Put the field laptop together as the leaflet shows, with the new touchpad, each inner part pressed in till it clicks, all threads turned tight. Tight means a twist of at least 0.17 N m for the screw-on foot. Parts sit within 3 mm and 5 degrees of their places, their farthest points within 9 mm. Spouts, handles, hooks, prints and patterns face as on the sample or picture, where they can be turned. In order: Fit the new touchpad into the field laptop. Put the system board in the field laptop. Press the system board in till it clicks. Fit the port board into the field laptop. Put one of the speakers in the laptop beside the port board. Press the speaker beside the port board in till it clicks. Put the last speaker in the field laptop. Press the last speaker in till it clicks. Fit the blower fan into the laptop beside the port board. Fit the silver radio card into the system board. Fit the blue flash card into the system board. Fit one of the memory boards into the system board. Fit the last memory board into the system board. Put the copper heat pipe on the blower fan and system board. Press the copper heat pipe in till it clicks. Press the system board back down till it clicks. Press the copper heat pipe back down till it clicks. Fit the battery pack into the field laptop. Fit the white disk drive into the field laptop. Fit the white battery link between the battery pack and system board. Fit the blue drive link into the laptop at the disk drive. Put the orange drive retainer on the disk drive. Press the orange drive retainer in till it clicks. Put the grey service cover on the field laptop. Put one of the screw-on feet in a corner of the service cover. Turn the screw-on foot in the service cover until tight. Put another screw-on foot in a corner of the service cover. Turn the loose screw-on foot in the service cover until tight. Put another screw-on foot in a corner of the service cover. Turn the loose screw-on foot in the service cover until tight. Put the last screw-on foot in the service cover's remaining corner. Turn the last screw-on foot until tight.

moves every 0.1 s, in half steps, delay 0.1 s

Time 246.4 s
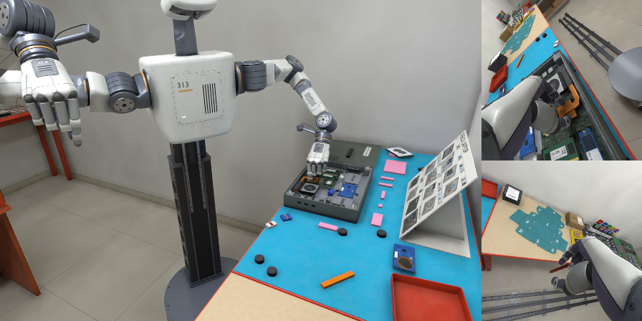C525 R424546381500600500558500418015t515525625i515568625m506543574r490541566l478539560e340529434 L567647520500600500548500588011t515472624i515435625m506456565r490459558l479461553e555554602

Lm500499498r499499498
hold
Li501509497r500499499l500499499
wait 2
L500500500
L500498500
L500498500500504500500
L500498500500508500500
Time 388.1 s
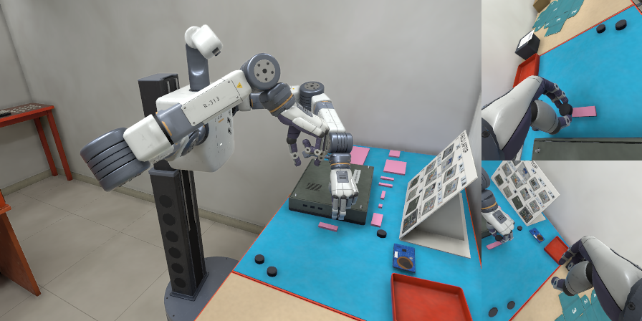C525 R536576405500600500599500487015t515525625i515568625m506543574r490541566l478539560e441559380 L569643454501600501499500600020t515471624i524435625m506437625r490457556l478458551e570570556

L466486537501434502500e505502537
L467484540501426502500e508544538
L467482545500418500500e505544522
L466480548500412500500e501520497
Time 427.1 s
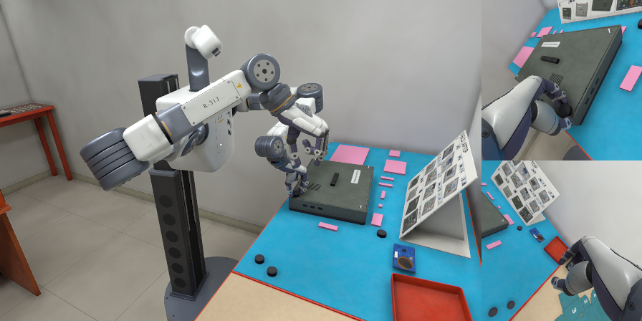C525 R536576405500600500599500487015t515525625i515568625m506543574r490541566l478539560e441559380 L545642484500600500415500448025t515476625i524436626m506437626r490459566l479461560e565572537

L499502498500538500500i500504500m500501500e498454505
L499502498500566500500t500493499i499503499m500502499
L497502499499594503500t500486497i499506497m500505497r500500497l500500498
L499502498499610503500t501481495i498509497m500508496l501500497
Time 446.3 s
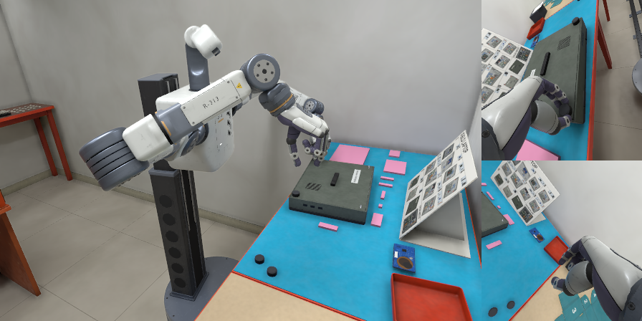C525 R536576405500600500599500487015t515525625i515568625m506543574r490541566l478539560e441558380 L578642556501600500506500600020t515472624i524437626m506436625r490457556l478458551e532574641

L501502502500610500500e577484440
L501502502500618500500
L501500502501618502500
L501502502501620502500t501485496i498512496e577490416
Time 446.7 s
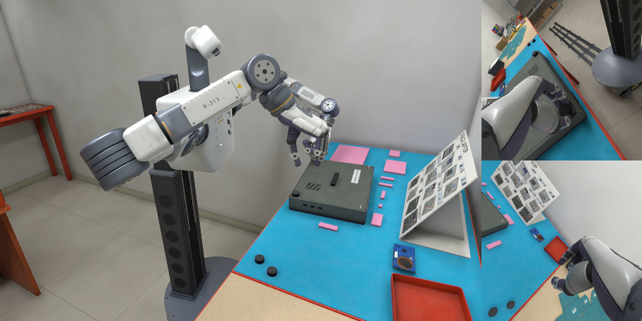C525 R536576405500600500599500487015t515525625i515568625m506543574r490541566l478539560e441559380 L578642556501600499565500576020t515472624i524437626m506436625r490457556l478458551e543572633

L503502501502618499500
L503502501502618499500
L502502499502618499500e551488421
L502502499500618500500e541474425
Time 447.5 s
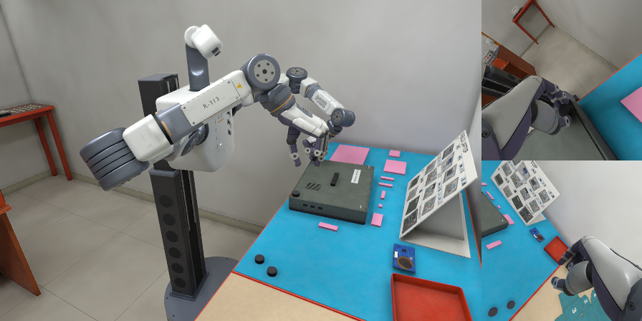C525 R536576405500600500599500487015t515525625i515568625m506543574r490541566l478539560e441558380 L578642556499600499576500435020t514472624i524438626m506436625r490457556l478458551e563567606

hold
hold
hold
Lt501492498i499506498m500503499
L502504499t501500500i500500501m500501500
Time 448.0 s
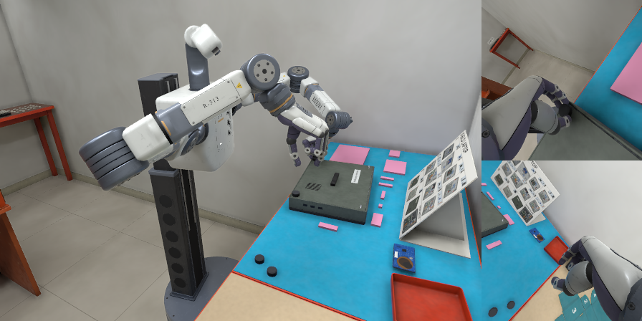C525 R536576405500600500599500487015t515525625i515568625m506543574r490541566l478539560e441558380 L578642556499600501559501419021t514473624i524437626m506436625r490457556l478458551e564565603

L502504499500498500500t500502500i500498500m500498500
L502504499498488501500t500504500i500496500m500496500
L500504500498452501500t501508500i500490499m500492500r500501502l500501501
L500504500500410500500t501506500i499490499m500491500r500502506l501502505e490512526
L499502503500384500500t501503500i499494499m500495500r500501504l500501504
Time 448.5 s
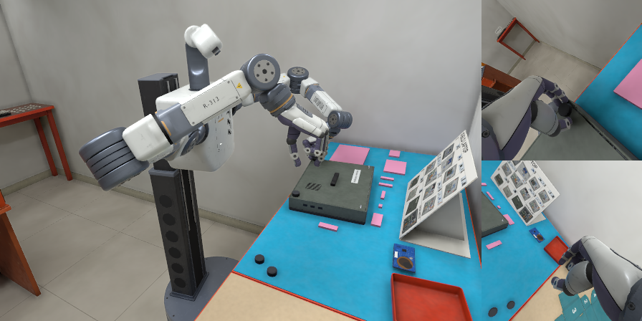C525 R536576405500600500599500487015t515525625i515568625m506543574r490541566l478539560e441558380 L579642556499600500580500439035t514479624i524429625m506428625r490459558l478459552e563567605

L499500503500380500500t501500500m500499500r500501503l501502504e476510550
L499500503500380500500i500501500r500501505l500501504
L501500502500378500500l501501504e457508571
L501500502500378500500t501499500r500500504
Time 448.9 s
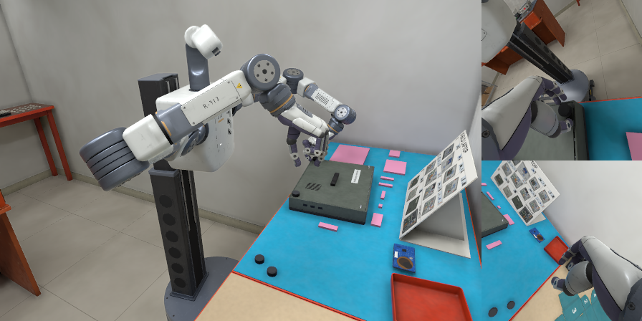C525 R536576405500600500599500487015t515525625i515568625m506543574r490541566l478539560e441558380 L578642556500600500600500505037t514479624i523427625m506427625r490460563l478461557e559569613

L499500503500378500500e437510585
L496500502498378501500t501500500l500500501
L498500501497380499500m501500500e419506584
L498500501499378498500
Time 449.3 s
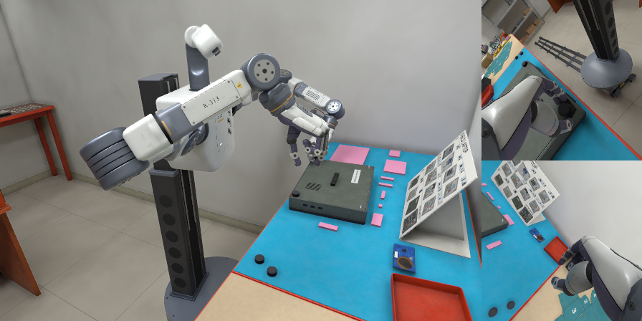C525 R536576405500600500599500487015t515525625i515568625m506543574r490541566l478539560e441558380 L578643557500600500558500581036t515479624i524427625m506427625r490460565l479461559e544571632

L499500498500380500500
L497500499498392501500
L499500498497402499500
L499500498499412498500
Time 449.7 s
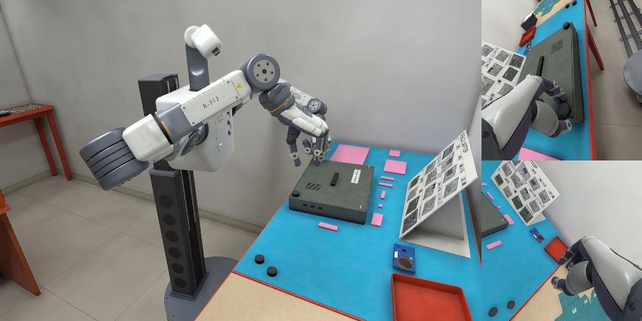C525 R536576405500600500599500487015t515525625i515568625m506543574r490541566l478539560e441558380 L578642556500600500496500600036t515479624i524428625m507427625r490460566l479461559e533573641

L499500498500416500500
L499500498500420500500
L500500500500420500500
L500500500500418500500
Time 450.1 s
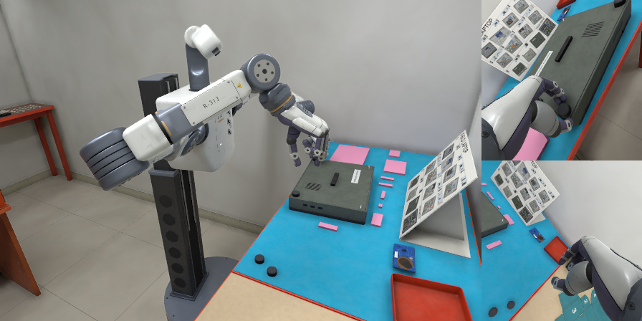C525 R536576405500600500599500487015t515525625i515568625m506543574r490541566l478539560e441558380 L578642556500600500439500580036t515479624i524428625m507427625r490460566l479461559e524576646

L502500499500414500500
L502500499500410500500e541502478
L504500498500400500500m499500500
L504500498500390500500
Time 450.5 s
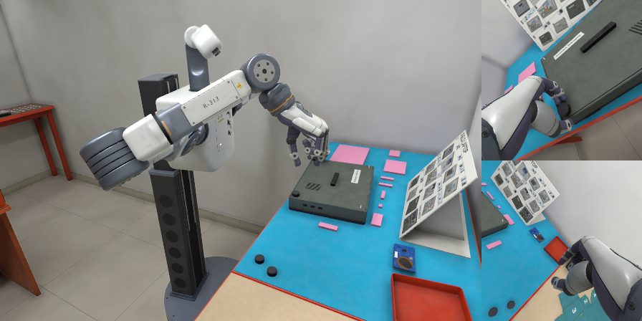C525 R536576405500600500599500487015t515525625i515568625m506543574r490541566l478539560e441559380 L578642556500600500405500532036t515479624i524428625m507427625r490460566l479461559e530576642

L504500498502384499500
L504500498502380499500
L502502499503378501500
L502502499503378501500e589504394
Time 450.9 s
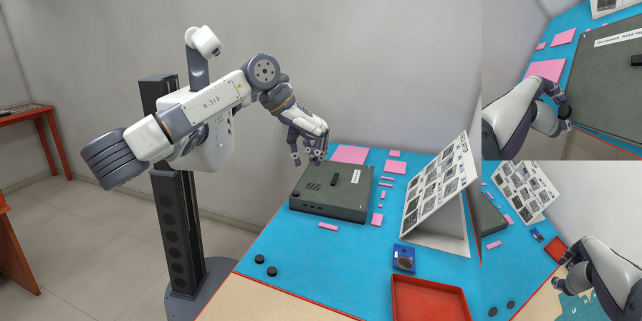C525 R536576405500600500599500487015t515525625i515568625m506543574r490541566l478539560e441559380 L578642556500600500410500457036t515479624i524428625m506427625r490460566l479461559e550575626

L500502500503378501500e572494401
L500500500503378501500e559468404
L500500500503408501500e537460436
L502500499501452502500
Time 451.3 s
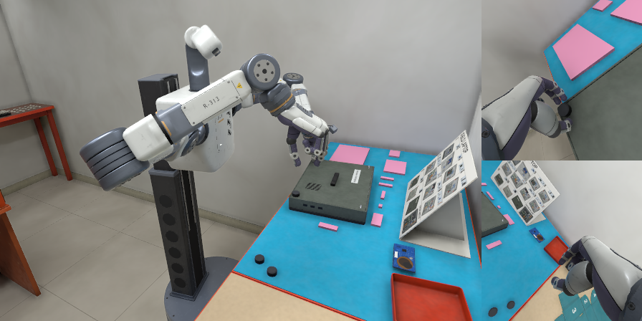C525 R536576405500600500599500487015t515525625i515568625m506543574r490541566l478539560e441559380 L578642556501600500458500409036t515479624i524428625m506427625r490460566l479461559e559574613

hold
hold
hold
L499500503t500496500i500504500m501504500
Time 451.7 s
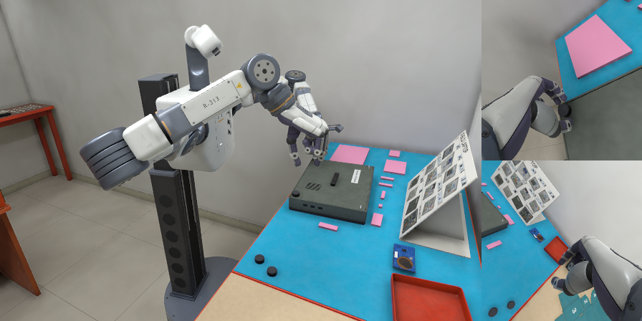C525 R536576405500600500599500487015t515525625i515568625m506543574r490541566l478539560e441558380 L579642556500600500469500405036t515479624i524428625m506427625r490460566l479461559e562571609

L497500503
L498500505500502500500t500496500m500504500
Lt499496500i500504500m500504500
L500500500500504500500m500504500
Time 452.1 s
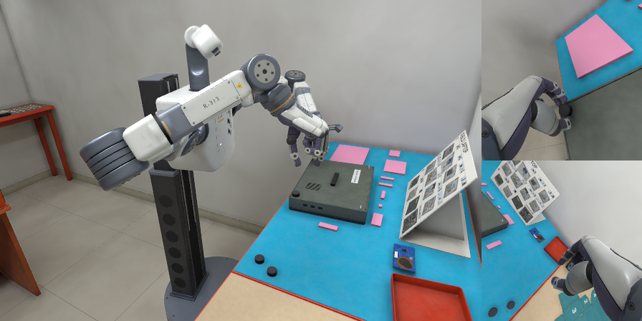C525 R536576405500600500599500487015t515525625i515568625m506543574r490541566l478539560e441558380 L578642557500600500469500405029t516475624i524431625m506432625r490460566l479461559e561571610

L500500500500508500500t499501500i500504500m500504500
L500500500500530500500t500502500i500504500m500505500
L501500502500554500500i500504500m500504500
L500500500500582500500i500504500m500505500e473484542
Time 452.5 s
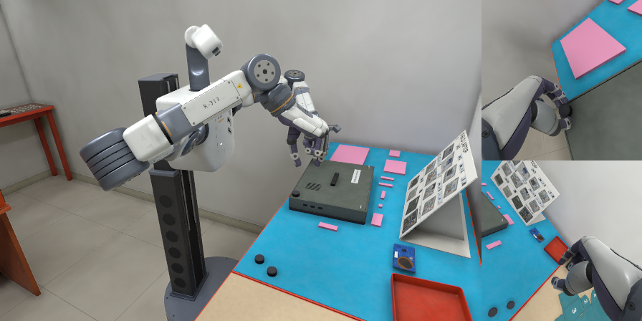C525 R537576405500600500599500487015t515525625i515568625m506543574r490541566l478539560e441558380 L578642557500600500457500410025t515476624i524436625m506437625r490460566l479461559e561570611

L500500500500600500500t500496500i500501500m500501500
L499500498500612500500t500490498i499503499m500502498r500500498l500499498
L499502498500616500500t501484496i499505498m500505497r500500497l501500497
L499502498500616500500t501483495i499508497m499508496l501500497
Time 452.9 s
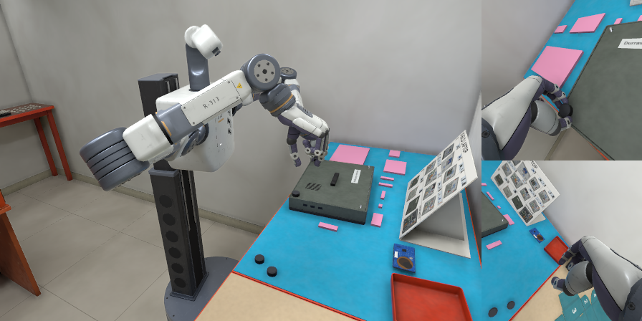C525 R536576405500600500599500487015t515525625i515568625m506543574r490541566l478539560e441558380 L578642557500600501407500463021t515474624i523437625m506438625r490460564l479461558e549569626

L499500498498616501500t501484496i499509497m499509497r500500497l501499498
L499500498497608499500r500500497l501500498
L499500498497600499500l500500498
L497500499500590500500r500500497l500500498
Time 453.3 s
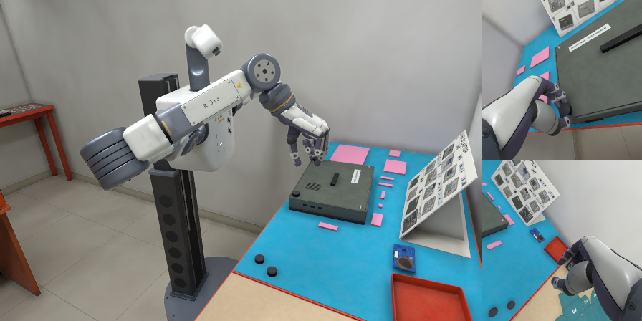C525 R537576405500600500599500487015t515525625i515568625m506543574r490541566l478539560e441558380 L579642556500600501404500526020t515473624i524437625m506438625r491460561l479460555e535573640

L497500499500584500500
L497500499498576501500r499499497l500499498
L498500501498570501500
L498498501498566501500
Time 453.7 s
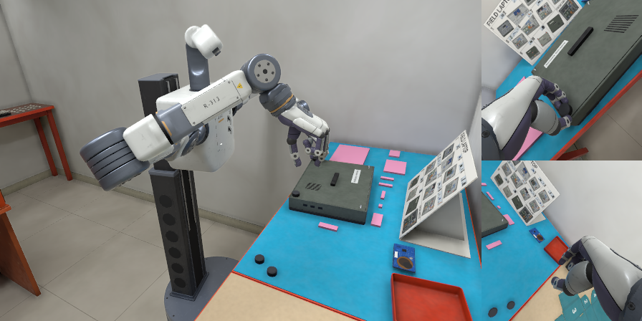C525 R537576405500600500599500487015t515525625i515568625m506543574r490541566l478539560e441558380 L579642556501600501431500573020t515472624i524437625m505438625r490459558l479460553e525575645

L498498501498568501500i499510497r500499499l500499498
L497500499499570503500
L498500501499574503500
L498500501501582502500r500499499
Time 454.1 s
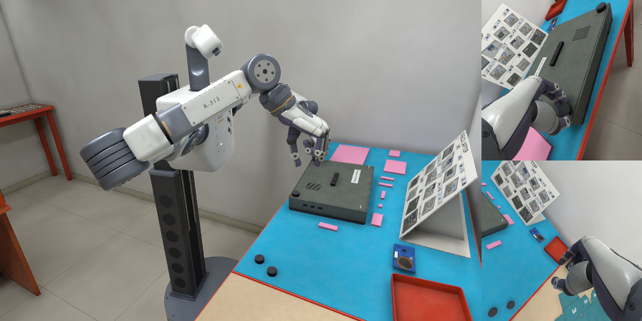C525 R536576405500600500599500487015t515525625i515568625m506543574r490541566l478539560e441558380 L579642556501600500477500597020t515472624i524437625m506438625r490458557l478459551e527575644

L498500501501590502500
L498500501501604502500
L496500502501614502500
L496500502501618502500e582488429
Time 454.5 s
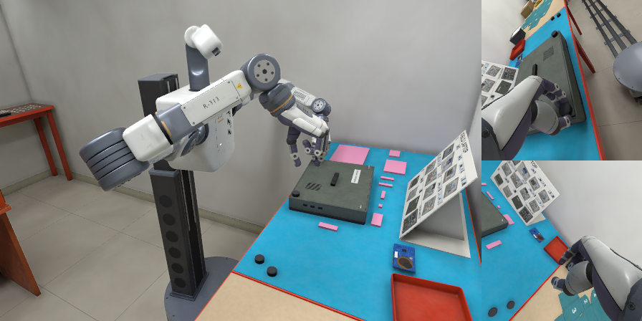C525 R536576405500600500599500487015t515525625i515568625m506543574r490541566l478539560e441558380 L578642556502600499540500592020t515472624i524436625m506438625r490458556l478459551e539574636

L496500502502620504500
L497500503502618504500
L497500503501620502500e569494418
L499500503501620502500
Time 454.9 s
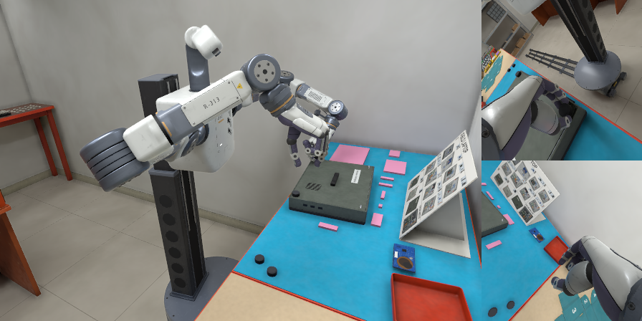C525 R536576405500600500599500487015t515525625i515568625m506543574r490541566l478539560e441559380 L578642556501600499589500546020t515472624i524437625m505438625r490458556l478459551e550572626

L499500503503620501500e551478421
L499500503503620501500
L499500503502620499500e532480438
L499500503501618502500
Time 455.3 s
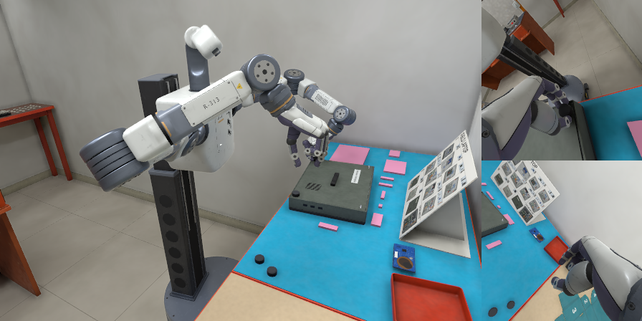C525 R536576405500600500599500487015t515525625i515568625m506543574r490541566l478539560e441558380 L578642556500600499591500459020t515473624i524438625m505439625r490458556l478459551e561569609

L501500502501608502500t502487497i498507498m501507497r500499500e516482462
L501500502501574502500t502489497i498505498m501506497
L501500502502534499500
Lt501487497i499507498
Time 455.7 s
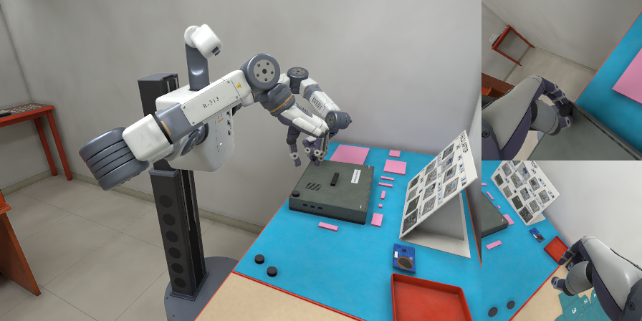C525 R536576405500600500599500487015t515525625i515568625m506543574r490541566l478539560e441558380 L578642557499600500559500419021t516474624i523437625m507439625r490457556l478459551e564567604

L501500502500500500500t501485496m499507497
Lt501483496i499508498m499508497
L500500500500500500500
hold
hold
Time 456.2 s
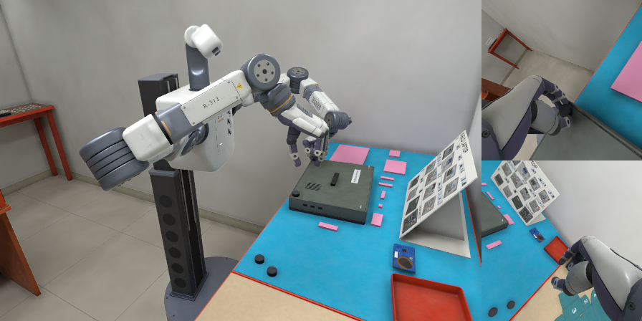C525 R536576405500600500599500487015t515525625i515568625m506543574r490541566l478539560e441558380 L578642556500600500558500418020t516474624i523438625m506439625r490457556l478459551e564567604

hold
L501500502500498500500t500490498i499505499m500505498
L501500502501496502500t500498500i500501500m500501500
L501500502501494502500t500502500i500498500m500498500
L503500501500486500500t501503500i500496500m500496500
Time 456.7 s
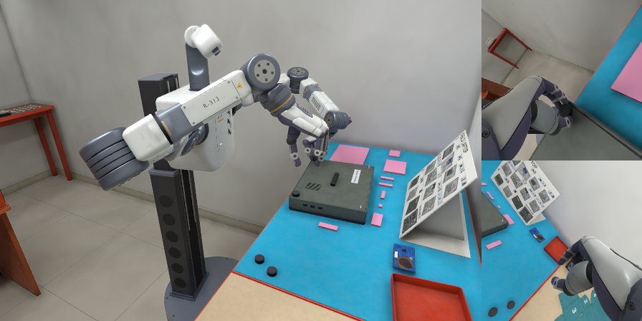C525 R536576405500600500599500487015t515525625i515568625m506543574r490541566l478539560e441558380 L578642557500600500559500419021t515474625i523437625m506439625r490457556l478459551e564567604

L500500500500452500500t501507500i500491500m500489500r500501501l500501501
L500500500500412500500m500489500r500500503l501503503e491514524
L500500500498386501500t500502500m500493500r500501504l500501504
L500500500500380500500r500501503l500501503e473510553
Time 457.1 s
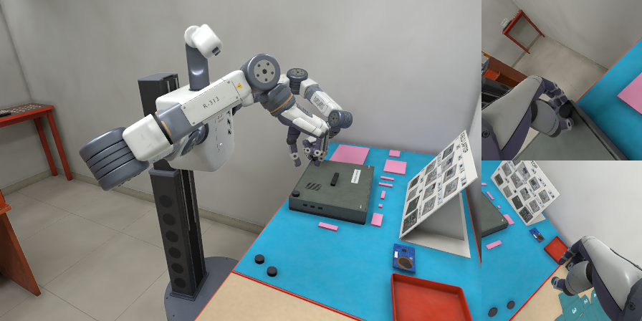C525 R536576405500600500599500487015t515525625i515568625m506543574r490541566l478539560e441558380 L578642557500600500580500439036t516480625i523429626m506429626r490457557l478460552e563568606

L500500500500378500500t499498500r500503504l500499504
L499500498500380500500r500502504e458508569
L500500500498380501500m501501500r500502504l500500503
L500500500498380501500r500500502e436504583
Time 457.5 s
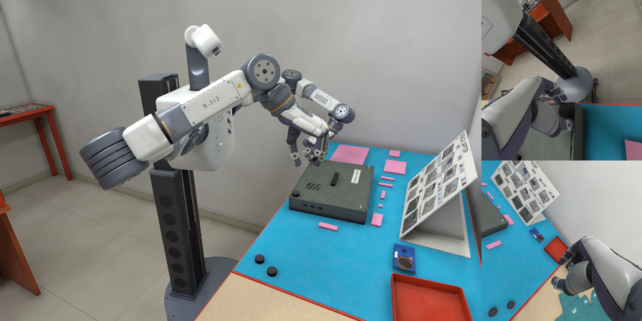C525 R536576405500600500599500487015t515525625i515568625m506543574r490541566l478539560e441558380 L578642556500600500599500515037t515479625i523428626m506427625r490460562l478460557e557571617

L500500500500380500500r500500502l500500502
L499500498499380498500l501500501
L500500500499378498500l501501501
L500500500499382498500e414506568
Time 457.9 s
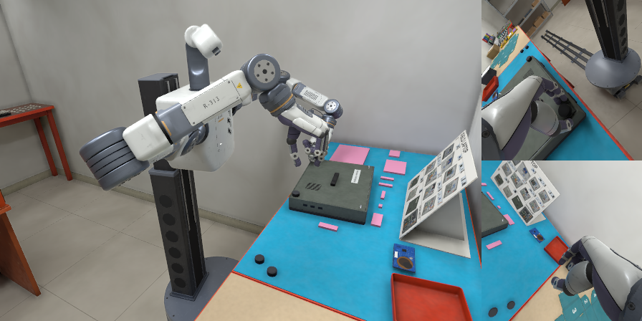C525 R536576405500600500599500487015t515525625i515568625m506543574r490541566l478539560e441558380 L578642556500600501558500581036t515479625i523428625m507428625r490460565l478460559e544572632

L500500500499392498500
L499500498499402498500
L499500498498412501500
L499500498498416501500
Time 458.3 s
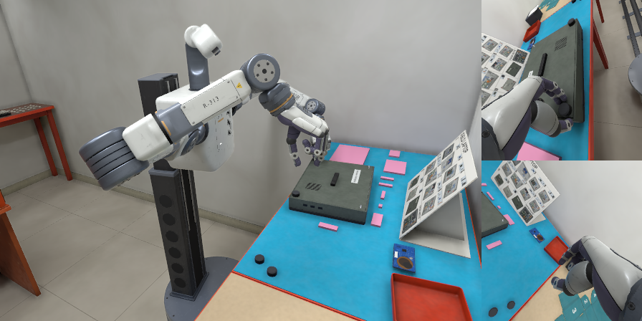C525 R536576405500600500599500487015t515525625i515568625m506543574r490541566l478539560e441558380 L578642556501600501482500598036t515479625i523428625m507428625r490460566l479461559e527574644

L500500500500418500500
L500500500500420500500
L502500499500420500500
L503500501500416500500
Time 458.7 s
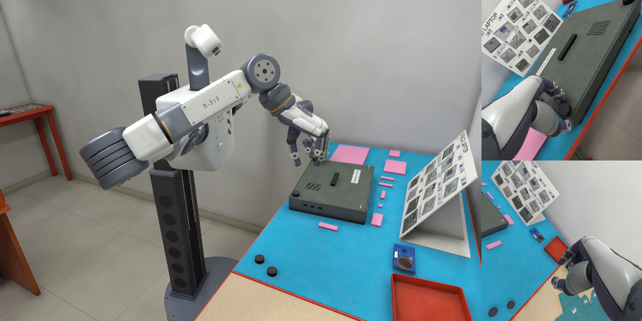C525 R536576405500600500599500487015t515525625i515568625m506543574r490541566l478539560e441558380 L578642556500600500439500579036t515479625i523428625m507428625r490460566l479461559e524576646

L503500501502412499500
L503500501502402499500
L502502499500394500500
L502502499500386500500
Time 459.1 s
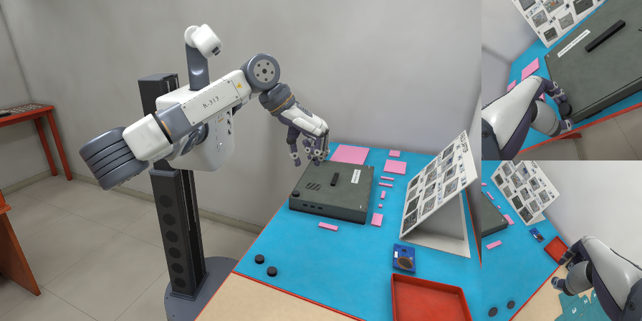C525 R536576405500600500599500487015t515525625i515568625m506543574r490541566l478539560e441558380 L578642557500600501406500533036t515479625i523428625m507428625r490460566l479461559e530575642

L502502499502380499500
L502500499503378501500e606498393
L500500500503378501500
L500500500503380501500t502499500e571504408
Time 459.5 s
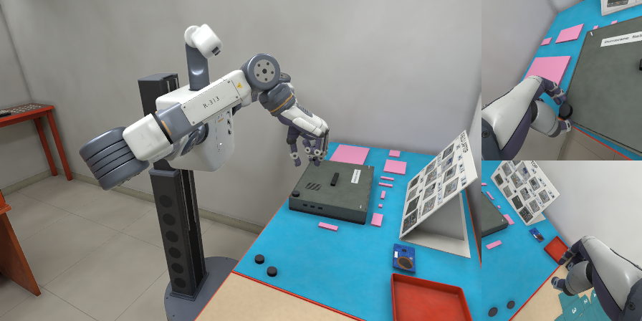C525 R536576405500600500599500487015t515525625i515568625m506543574r490541566l478539560e441558380 L578642557500600500409500458037t513480625i523428625m507428625r490460566l479461559e549575627

Re500498500 L498502501503378501500e559484411
L498500501503404501500e540468432
L500500500503448501500
hold
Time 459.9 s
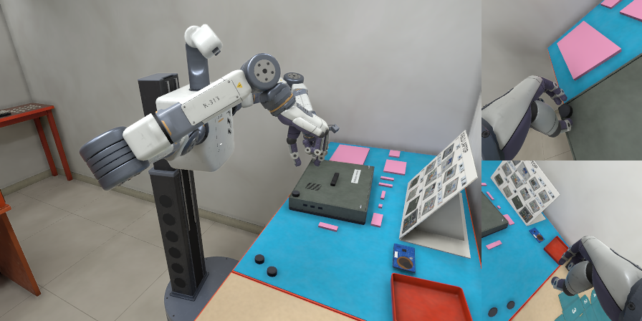C525 R536576405500600500599500487015t515525625i515568625m506543574r490541566l478539560e441558380 L578642557501600500462500407036t514479625i523428625m507428625r490460566l479461559e560572611

hold
hold
hold
Lt500498500i500501500m500502500
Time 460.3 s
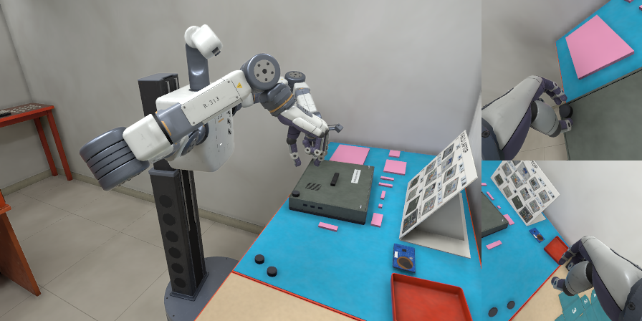C525 R536576405500600500599500487015t515525625i515568625m506543574r490541566l478539560e441558380 L578642557500600501469501405036t515479625i523428625m507428625r490460566l479461559e561571609

L501500497t500494500i500505500m500505500e502492495
Lm500505500e502486495
L502502499500502500500t500494500i500505500m500505500e501482497
Lt500495500i500505500m500505500e501484493
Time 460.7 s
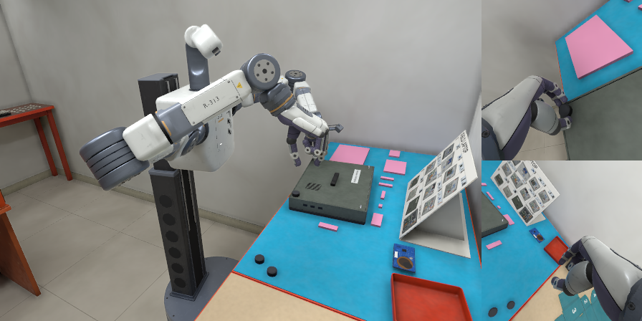C525 R536576405500600500599500487015t515525625i515568625m506543574r490541566l478539560e441558380 L578642556500600501469501405027t515474625i523432625m507433625r490460566l479461559e562570609

L500502500500504500500t500500499i500505500m500505500
L500502500500508500500i500505500m500503500
L500502500500530500500t500495499i500502499
L502502499500554500500t501488498i500503499m499504498r500499499l500499499
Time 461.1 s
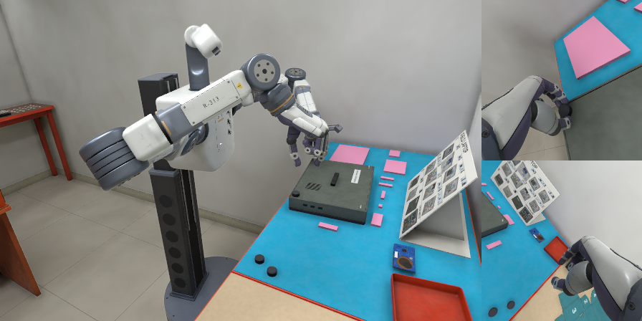C525 R536576405500600500599500487015t515525625i515568625m506543574r490541566l478539560e441558380 L579642556500600501465501406023t515475624i524437626m507436626r490460566l479461559e561568608

L502502499498582501500t501481496i499506498m499507497r500500497l501500497
L500502500498600501500t501480495i499508498m499508497
L501502502500614500500m500509497r500500497l501500497
L503502501500618500500r500500497l500500497
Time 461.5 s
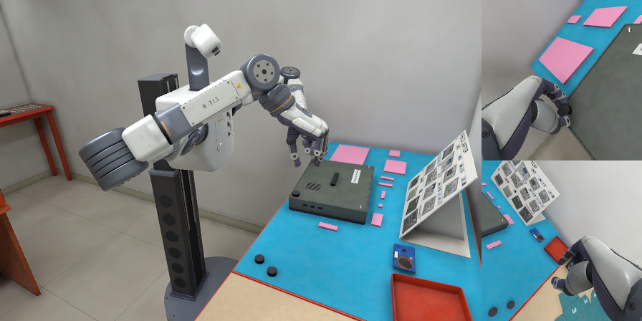C525 R536576405500600500599500487015t515525625i515568625m506543574r490541566l478539560e441558380 L578642556500600500416500446020t516472625i524437625m506436625r491460563l479461556e553568621

L502502499500618500500
L502502499499614498500r500500497l500500498
L500502500499608498500
L500500500497602499500t500482494r499499497l500499498
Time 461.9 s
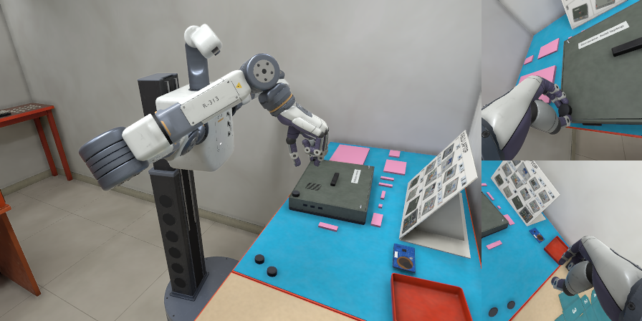C525 R536576405500600500599500487015t515525625i515568625m506543574r490541566l478539560e441558380 L578642556500600501402500518020t516472625i524437625m506437626r491460559l479461554e535572639

L502502499497592499500
L502502499497582499500
L502500499499576498500
L502500499500572500500m500508497r500499499l500499499
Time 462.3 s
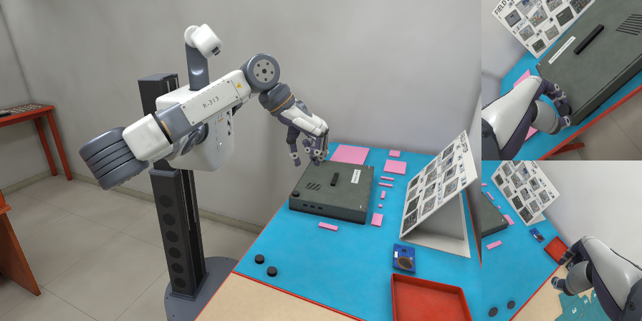C525 R536576405500600500599500487015t515525625i515568625m506543574r490541566l478539560e441558380 L578642556500600500423500564020t515472624i524437625m506437625r490460557l479460552e526574645

L502500499500568500500
L502500499498566501500
L502500499497570499500
L502500499499574498500t500482495r500498499l500499499
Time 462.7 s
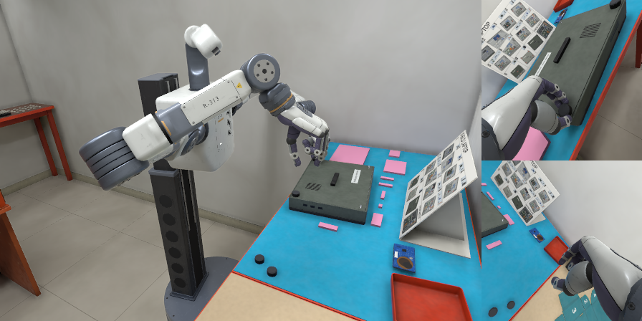C525 R536576405500600500599500487015t515525625i515568625m506543574r490541566l478539560e441558380 L578642556500600500464500593020t515472624i524437625m506437626r490459557l478459551e526574645

L502500499500584500500
L502500499500592500500
L502500499500604500500
L501500497500614500500e581484436
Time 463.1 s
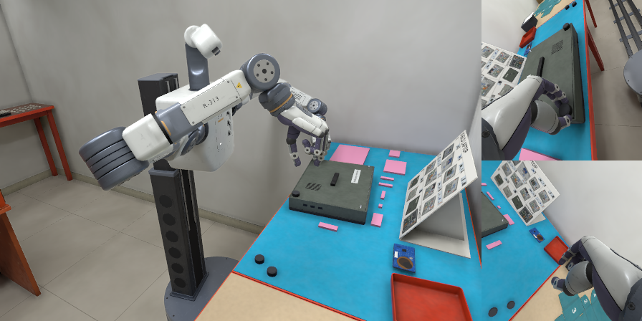C525 R536576405500600500599500487015t515525625i515568625m506543574r490541566l478539560e441558380 L578642556501600499521501598020t516472624i524437626m506437626r490457556l478458550e536573639

L499500498500620500500
L499500498500620500500
L499500498502620499500e575490417
L500500500502620499500
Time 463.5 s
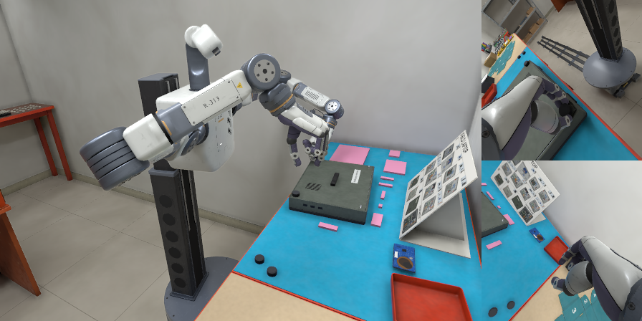C525 R536576405500600500599500487015t515525625i515568625m506543574r490541566l478539560e441558380 L578642556500600498578501562020t516472624i524437626m506437626r490457556l478458550e547571629

L500500500503620501500e560490417
L500500500503620501500e552484418
L500500500504620498500e541476425
L500500500502620499500
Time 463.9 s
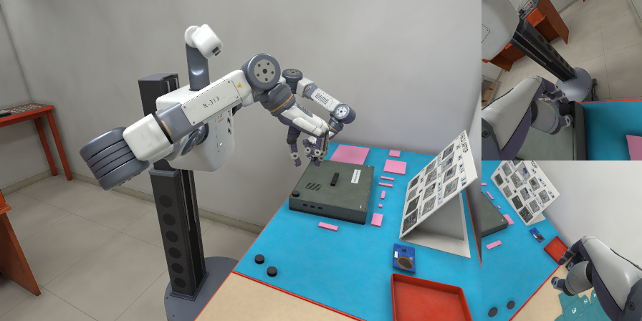C525 R536576405500600500599500487015t515525625i515568625m506543574r490541566l478539560e441558380 L578642556500600498599500489020t516472624i524437626m506437626r490457556l478458550e558569614

L500500500502622499500t498482495i498509497m500508496e524482446
L500500500502614499500
L500500500504578498500
hold
